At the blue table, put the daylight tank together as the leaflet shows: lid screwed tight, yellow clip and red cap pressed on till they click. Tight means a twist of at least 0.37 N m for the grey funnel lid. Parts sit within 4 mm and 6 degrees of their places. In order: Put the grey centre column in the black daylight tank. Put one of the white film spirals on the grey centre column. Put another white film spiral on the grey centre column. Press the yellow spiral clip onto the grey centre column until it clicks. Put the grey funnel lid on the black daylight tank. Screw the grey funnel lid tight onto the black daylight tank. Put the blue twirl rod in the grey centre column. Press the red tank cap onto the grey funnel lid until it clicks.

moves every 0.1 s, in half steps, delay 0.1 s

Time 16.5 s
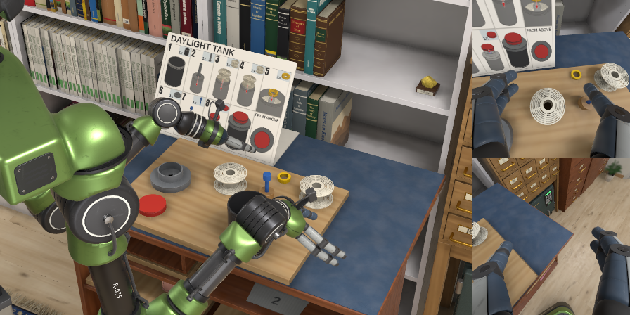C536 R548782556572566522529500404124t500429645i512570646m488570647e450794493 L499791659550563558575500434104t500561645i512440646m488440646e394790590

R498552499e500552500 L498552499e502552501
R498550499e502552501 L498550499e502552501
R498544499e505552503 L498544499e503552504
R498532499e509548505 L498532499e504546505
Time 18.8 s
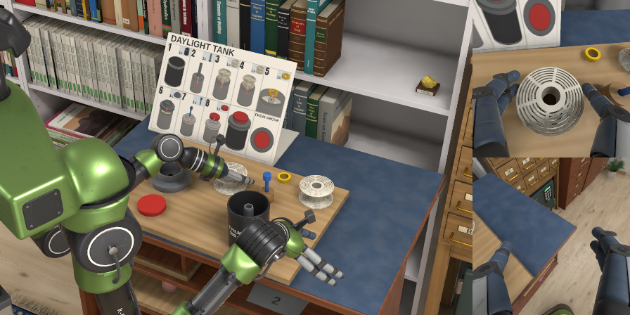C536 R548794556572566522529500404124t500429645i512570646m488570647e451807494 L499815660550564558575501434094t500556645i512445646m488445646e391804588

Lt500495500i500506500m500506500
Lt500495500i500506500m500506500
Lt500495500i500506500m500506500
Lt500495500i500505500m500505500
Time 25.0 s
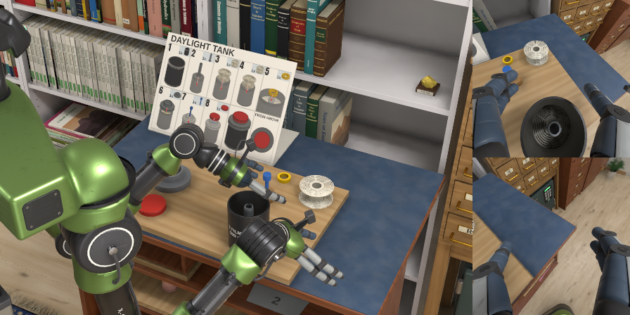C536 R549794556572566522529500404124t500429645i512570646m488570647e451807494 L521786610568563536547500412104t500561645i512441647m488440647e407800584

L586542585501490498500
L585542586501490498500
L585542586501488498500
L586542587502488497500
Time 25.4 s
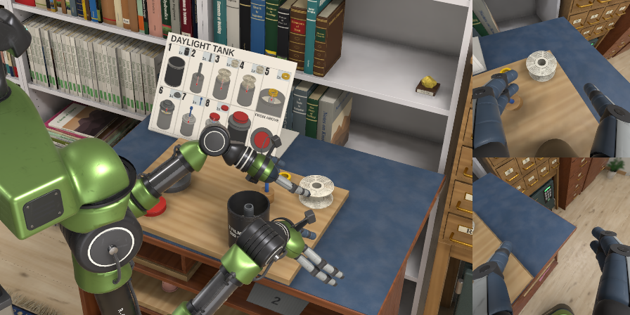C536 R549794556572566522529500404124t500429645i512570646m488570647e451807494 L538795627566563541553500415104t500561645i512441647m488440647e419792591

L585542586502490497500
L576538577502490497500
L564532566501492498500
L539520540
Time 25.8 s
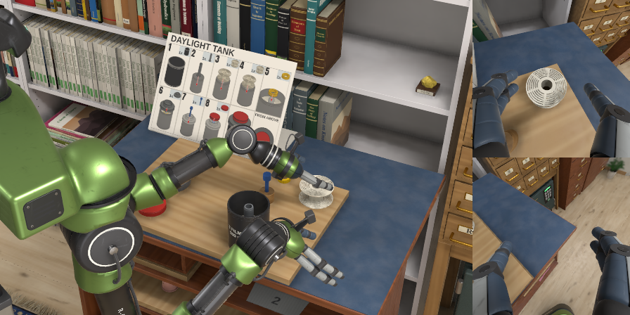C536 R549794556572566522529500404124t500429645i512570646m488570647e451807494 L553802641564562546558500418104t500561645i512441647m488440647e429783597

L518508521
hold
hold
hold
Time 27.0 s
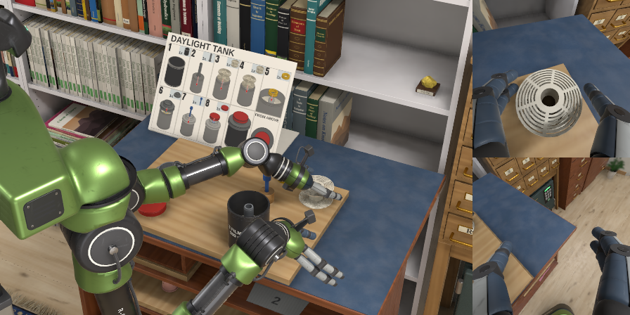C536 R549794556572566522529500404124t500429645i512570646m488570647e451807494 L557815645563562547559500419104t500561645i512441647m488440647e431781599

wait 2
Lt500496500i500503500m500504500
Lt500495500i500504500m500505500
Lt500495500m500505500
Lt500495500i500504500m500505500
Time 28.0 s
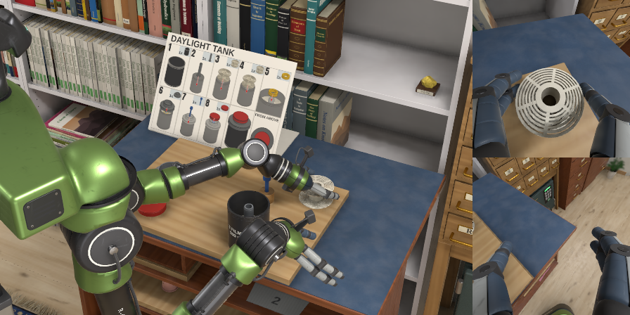C536 R549794556572566522529500404124t500429645i512570646m488570647e451807494 L556815645563562547559500419086t500551645i512448647m488450646e431781599

L498498499t500495500i500504500m500505500
Lt500495500i500504500m500505500
Lt500495500i500504500m500505500
Lt500495500i500505500m500505500
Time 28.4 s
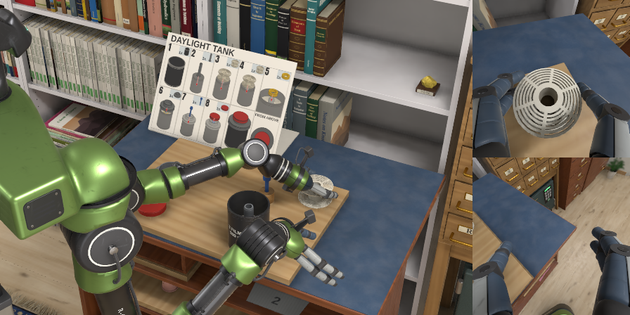C536 R549794556572566522529500404124t500429645i512570646m488570647e451807494 L557815645563562547559500419075t500546645i512452647m488455646e431781599

Lt500500501i500500499m500501500
Lt500497500i500502500m500502500
Lt500493500i500504500m500504500
Lt500492499i500505500
L498492499t500492499i500506500m500506500
L498468499i500507500
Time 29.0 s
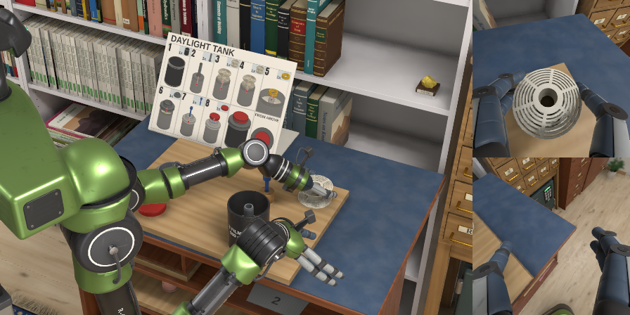C536 R549794556572566522529500404124t500429645i512570646m488570647e451807494 L557815645563562547559500419072t500543645i512453646m488456646e431781599

L498438499m500507500
L497404498
L491386495
L480378482500502500500
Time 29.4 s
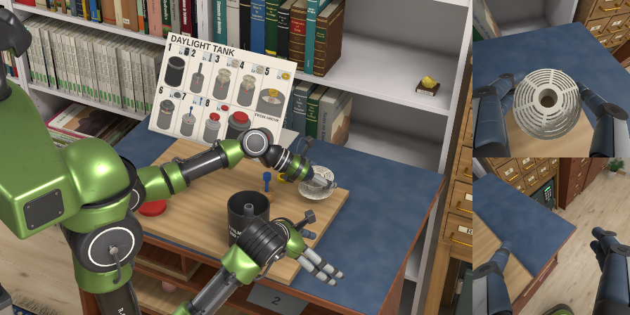C536 R549794556572566522529500404124t500429645i512570646m488570647e451807494 L556802645564562547559500419071t500543645i512454647m488457646e432780599

L464386466500504500500
L442410444500506500500
L423434429500508500500
L411456418500510500500
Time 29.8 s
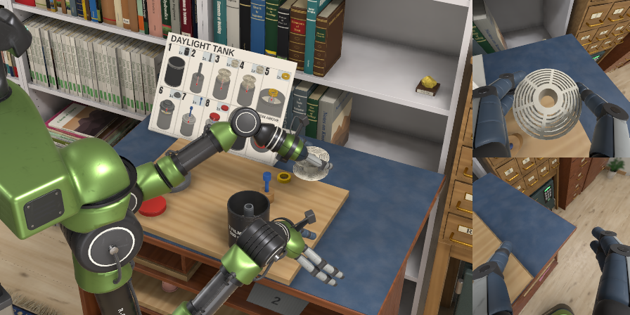C536 R549794556572566522529500404124t500429645i512570646m488570647e451807494 L549786637565561545556500417071t500543645i512454647m488457646e428784596

L406468413500510500500
L406474411500510500500
L405476408500510500500
L405476408499512502500
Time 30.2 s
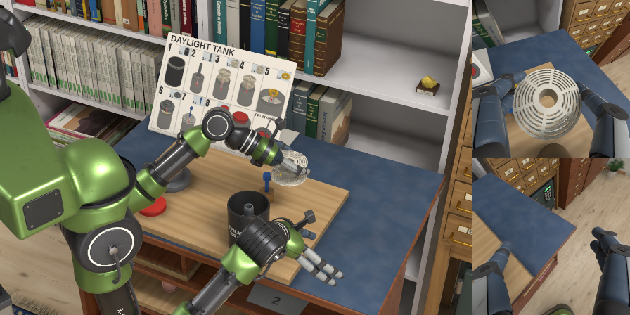C536 R549794556572566522529500404124t500429645i512570646m488570647e451807494 L533781622568561541551500414071t500543645i512454647m488457646e418793590

L405476408499512502500
L406478411499512502500
L409484413500510500500
L426508431500508500500
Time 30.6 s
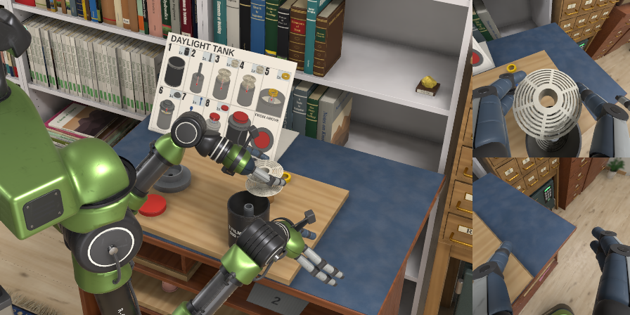C536 R549794556572566522529500404124t500429645i512570646m488570647e451807494 L520777609570561537546500411071t500543645i512454647m488457646e411798585

L448530453
L474532476
hold
hold
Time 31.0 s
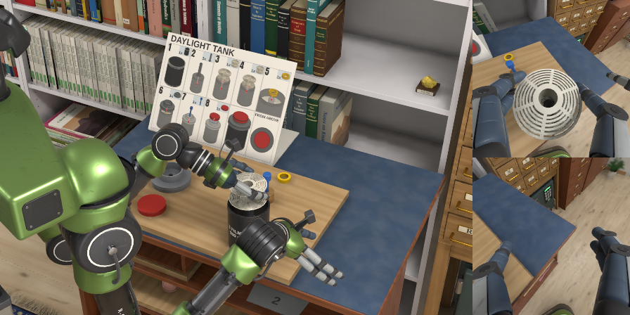C536 R548794556572566522529500404124t500429645i512570646m488570647e451807494 L512781601571561535544500410071t500543645i512454647m488457646e401802580

hold
L497500498
hold
L497506498
L500516496
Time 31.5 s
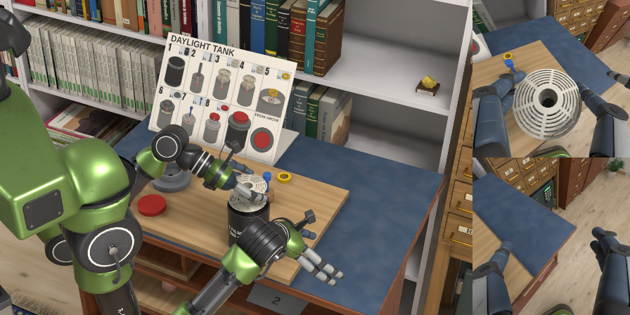C536 R549794556572566522529500404124t500429645i512570646m488570647e451807494 L512781601571561535544500410071t500543645i512454647m488457646e400803580

L502526497
L500530496
L498526499
hold
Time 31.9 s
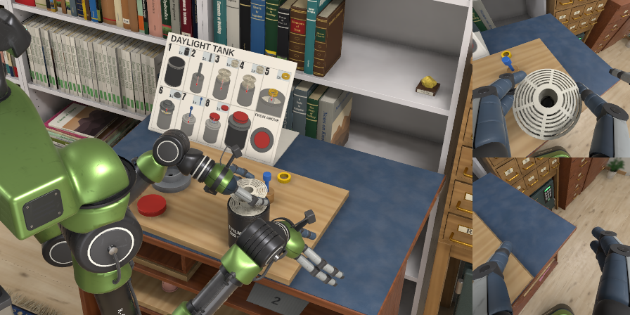C536 R549794556572566522529500404124t500429645i512570646m488570647e451807494 L512785601571561535544500410071t500543645i512454647m488457646e399803580

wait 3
Lt500497500i500503500m500503500
Lt500501500i500500501m500500501
Lt500501500i500498500m500498500
Lt500502500i500497500m500497500
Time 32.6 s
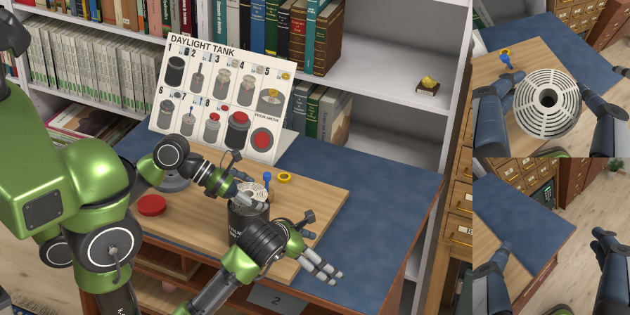C536 R549794556572566522529500404124t500429645i512570646m488570647e451807494 L512787601571561535544500410074t500545645i512453647m488456647e397804579

Lt500503500i500496500m500497500
Lt500509500i500493500m500492500
Lt500516500i500489500m500487500
Lt500512500i500493500
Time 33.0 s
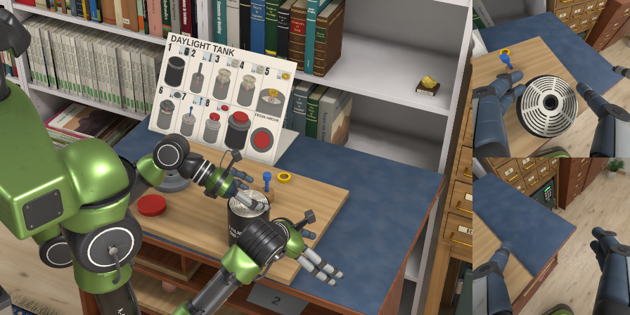C536 R549794556572566522529500404124t500429645i512570646m488570647e451807494 L512787601571561535544500410090t500553645i512446647m488448647e397804579

Lt500506500
Lm500498500
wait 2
L501480507496496503500t500491500i500507499m500509500
L505466516493492505500t500487500i500510499m500512500
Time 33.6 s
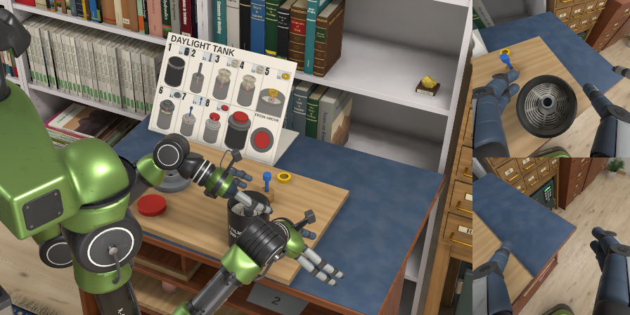C536 R549794556572566522529500404124t500429645i512570646m488570647e451807494 L512787601571561535544500410101t500559645i512443647m488442647e397804579

L512470536486482508500t500487500i500511500m500512500
L518492554480472512500t500488500i500512500m500512500
L523508566475466516500t500488500i500513500m500512500
L524514571472462517500t500488500i500512500m500512500
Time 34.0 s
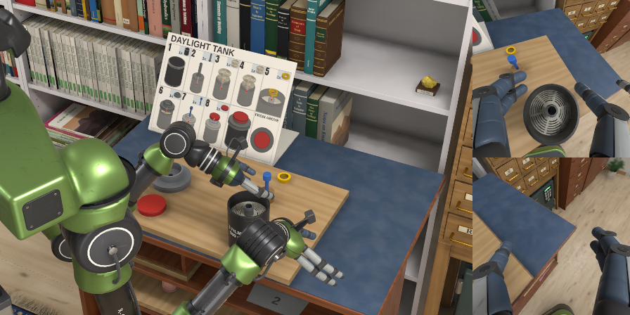C536 R549794556572566522529500404124t500429645i512570646m488570647e451807494 L514784607563568537554495416071t500544645i512456647m488457647e404801582

L524514571472462517500t500496500i500502500m500503500
L524516573473462515500t500487498i500510499m500510499
L524516573473462515500t500498500i500502500m500502500
L524516573473462515500t500487498i500511499m500510499
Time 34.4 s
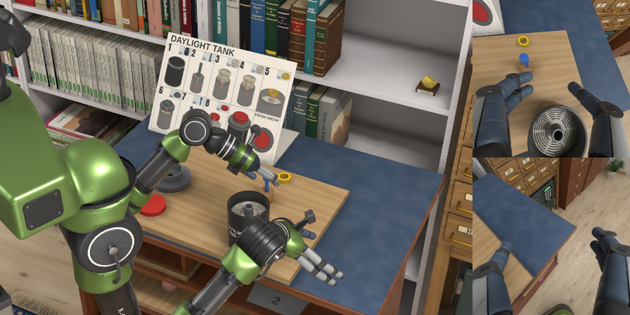C536 R549794556572566522529500404124t500429645i512570646m488570647e451807494 L519787621546581537573489433047t500531645i512467646m488468646e415795588

L524516573473464515500t500503501i500500501m500499500
L524516573474464518500
L524516573474464518500
L524516571474462518500i500498500
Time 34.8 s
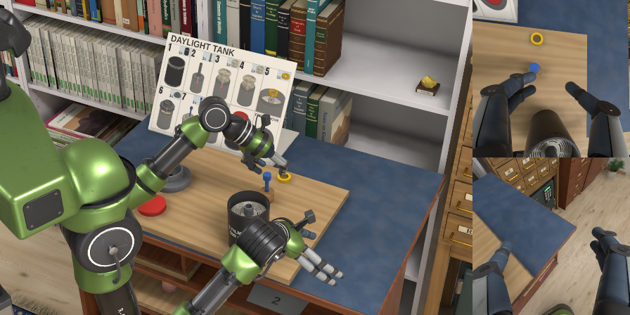C536 R549794556572566522529500404124t500429645i512570646m488570647e451807494 L523791633530590531587488452048t500533645i512468647m488468646e424788595

L524516573473462515500
L524516573473462515500t500501500
L523516574473462515500
L524516573473464515500
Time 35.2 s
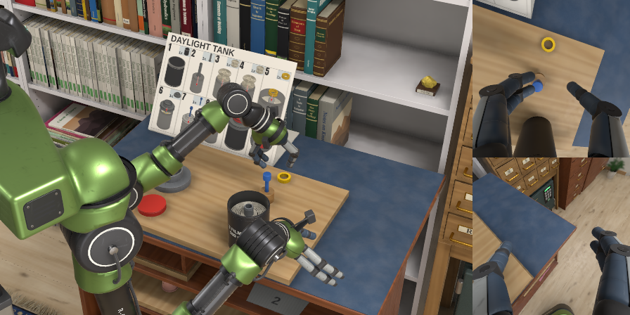C536 R549794556572566522529500404124t500429645i512570646m488570647e451807494 L528794645515597521596491475050t500534645i512467647m488467646e432778603

L524518573473464515500
L524524573475464516500
L522538572476464514500
L520554566477466512500
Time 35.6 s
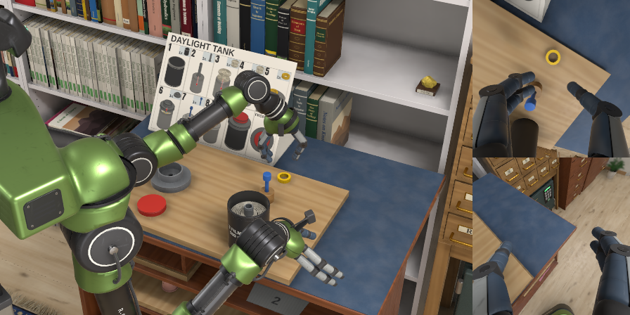C536 R549794556572566522529500404124t500429645i512570646m488570647e451807494 L532799657502600507600498497050t500534645i512467647m488467646e440763612

L513572546483476509500
L504582525
L499564506
L496536500
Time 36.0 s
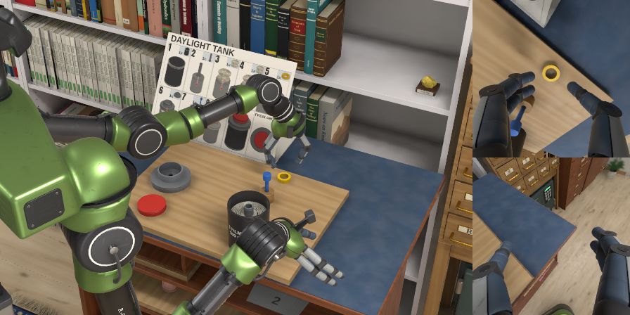C536 R549794556572566522529500404124t500429645i512570646m488570647e451807494 L534811663497600499600503507050t500534645i512467647m488467646e444753617

L497510498
hold
hold
L497514498
L497528498
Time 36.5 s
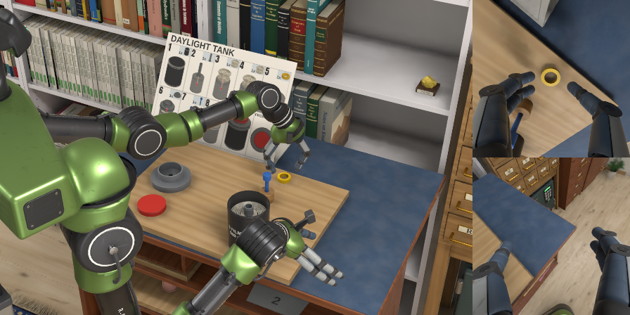C536 R548794556572566522529500404124t500429645i512570646m488570647e451807494 L534813663497600500600503507050t500534645i512467647m488467646e443753617

L497538498
L498538499
L497526498
L497512498
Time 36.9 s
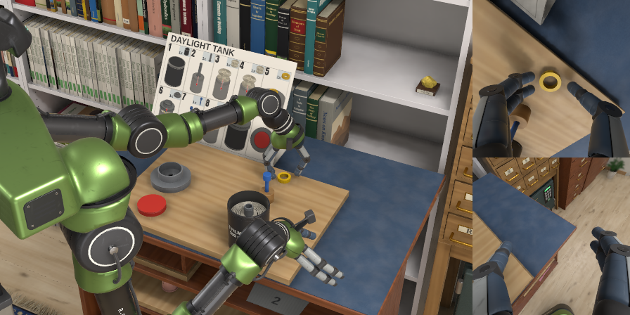C536 R549794556572566522529500404124t500429645i512570646m488570647e451807494 L534819663497600500600503507050t500534645i512467647m488467646e444751617

hold
hold
hold
Lt500495500i500505500m500504500
hold
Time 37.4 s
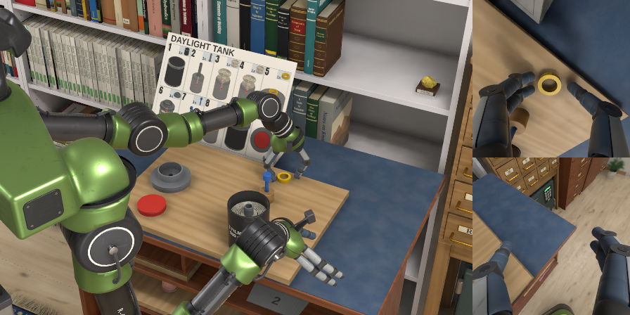C536 R548794556572566522529500404124t500429645i512570646m488570647e451807494 L534820664498600500600502507050t500534645i512467647m488467646e444751617

Li500505500m500504500
Lt500495500i500506500m500504500
Lt500495500i500506500m500504500
Lt500495500i500506500m500504500
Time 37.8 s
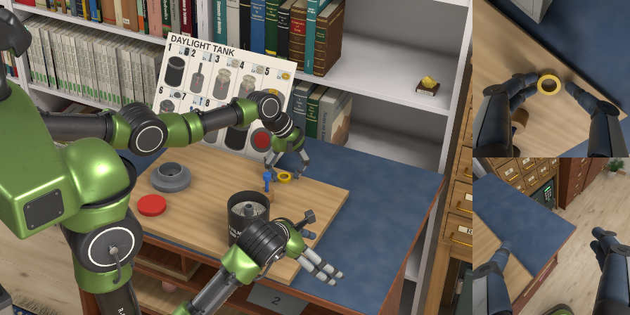C536 R549794556572566522529500404124t500429645i512570646m488570647e451807494 L534820664498600500600502507040t500529645i512473647m488472646e444751617

Lt500495500i500506500m500504500
Lt500495500i500506500m500504501
Lt500499500i500501500m500504501
Lt500501500m500505500
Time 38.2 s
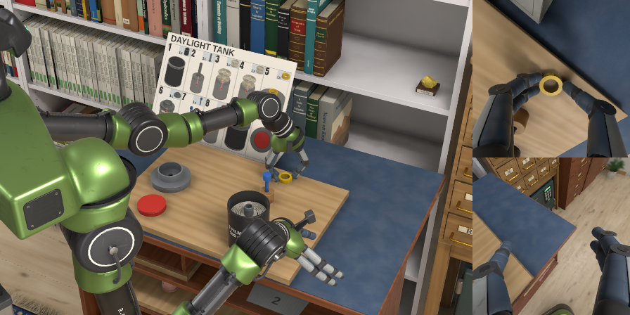C536 R549794556572566522529500404124t500429645i512570646m488570647e451807494 L534820664498600500600502507032t500526646i512478647m488476647e444751617

Lt500498499i500503499m500501499
Lt500494498i500507498m500503498
Lt500489497i500509497m500506498
Lt500487497i500510497m500508498
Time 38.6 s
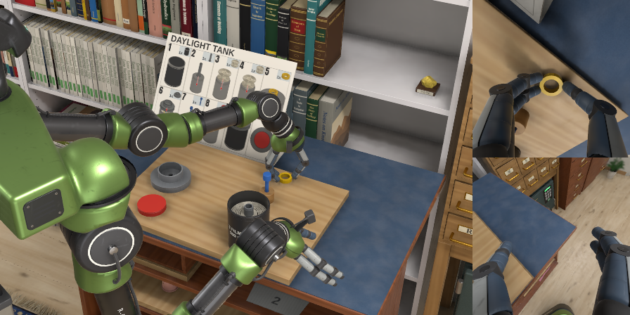C536 R549794556572566522529500404124t500429645i512570646m488570647e451807494 L534820664498600500600502507030t500525645i512479647m488477646e444751617

L495484497
L495456497t500489497
L497420498i500510497
L496392495
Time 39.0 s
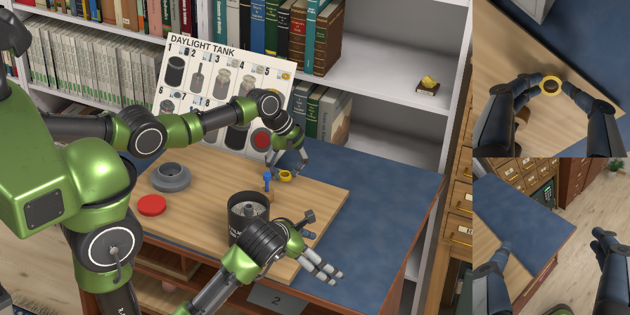C536 R549794556572566522529500404124t500429645i512570646m488570647e451807494 L534815663498600500600502507029t500524645i512479647m488477646e443753617

L491380483500502500500
L484382463500506500500
L473400437499514502500
L463428411499520502500
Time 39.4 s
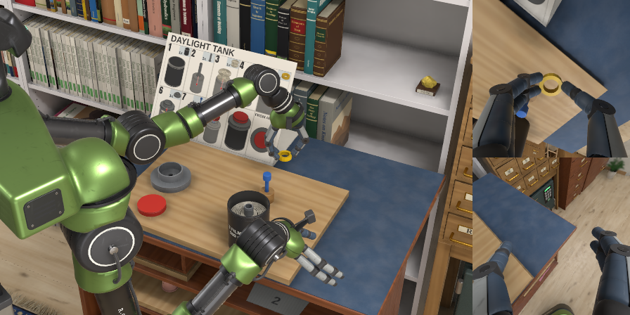C536 R549794556572566522529500404124t500429645i512570646m488570647e451807494 L532795659498600501600502504029t500524645i512479647m488477646e442758615

L456452391499524502500
L452470381499526502500
L450478376499528502500
L450482376499528502500
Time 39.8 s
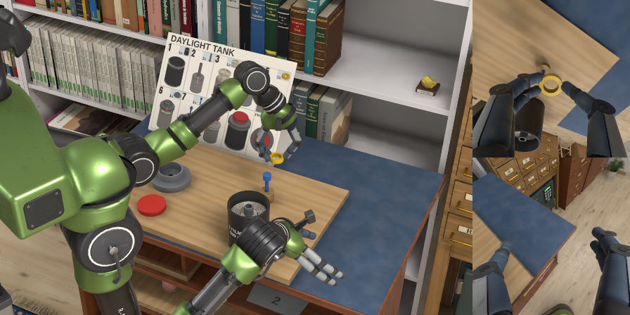C536 R549794556572566522529500404124t500429645i512570646m488570647e451807494 L525789640498600501599502490029t500524645i512479647m488477646e438770606

L450482376499528502500
L450482376497528501500
L450482376497528501500
L452482377499528502500
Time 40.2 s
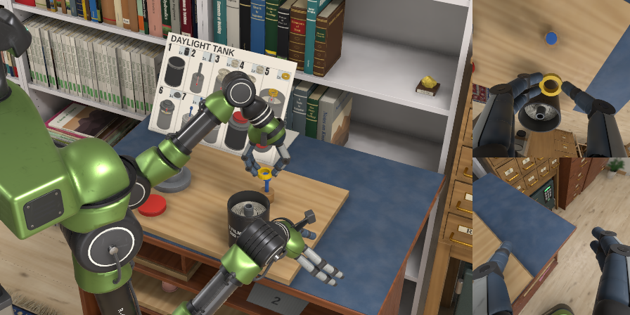C536 R549794556572566522529500404124t500429645i512570646m488570647e451807494 L516786620498600501597502474029t500524645i512479647m488477646e434779597

L455482383499526502500
L457484396499524502500
L468488422499518502500
L480494454
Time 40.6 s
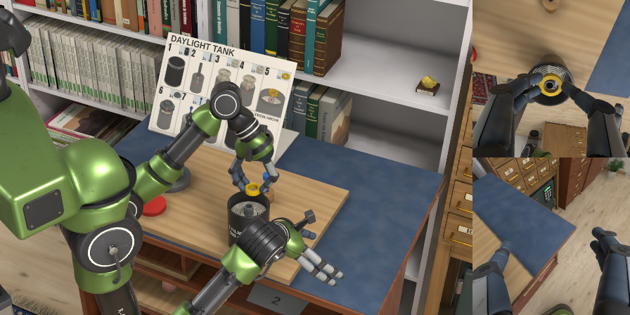C536 R549794556572566522529500404124t500429645i512570646m488570647e451807494 L510783602498600502592502461029t500524645i512479647m488477646e431783590

hold
hold
hold
hold
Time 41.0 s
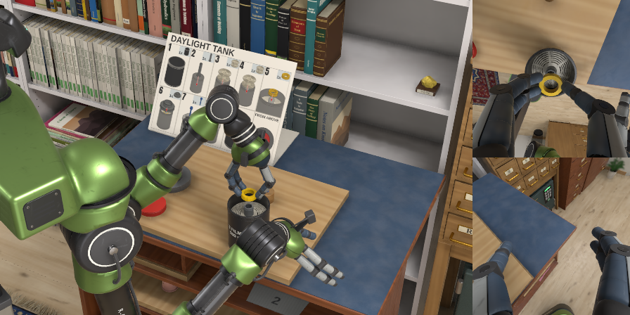C536 R549794556572566522529500404124t500429645i512570646m488570647e451807494 L509783599498600502591503459029t500524645i512479647m488477646e431784589

L496518503
L495536504
L495550504
L496548503
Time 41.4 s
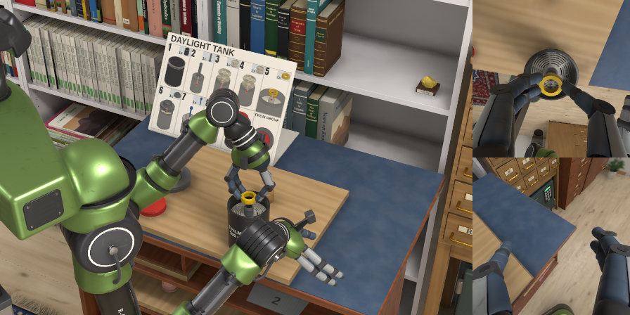C536 R549794556572566522529500404124t500429645i512570646m488570647e451807494 L509788600497600502591503459029t500524645i512479647m488477646e429786588

L497542501
L497534501
L498522499
hold
